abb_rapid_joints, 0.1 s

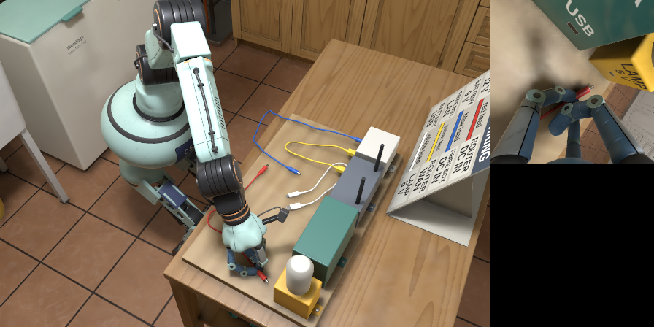R joints 41 27 84 28 38 20, 516 -386 885, 42 -13 -90, 16 -96 21, 8, tips 0 -2 137, -17 -10 95, -10 10 137. Torso joints 132. Base. Camera 767 -814 1825, -35 55 -76, 86 51 -3
MoveAbsJ [40.8,27.5,84.3,28.4,37.7,20.3], vmax, fine, tool0;
g_MoveTo 8.4;
Set_thumb [0.0,-2.3,136.5];
Set_index [-17.4,-10.2,95.1];
Set_middle [-9.9,9.9,136.9];
Set_torso [131.8];
Set_base [0.0,0.0,0.0];

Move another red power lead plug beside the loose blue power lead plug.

g_MoveTo 7.5;
Set_thumb [0.0,10.6,128.5];
Set_index [-17.2,-9.8,95.7];
Set_middle [-3.9,2.1,132.8];
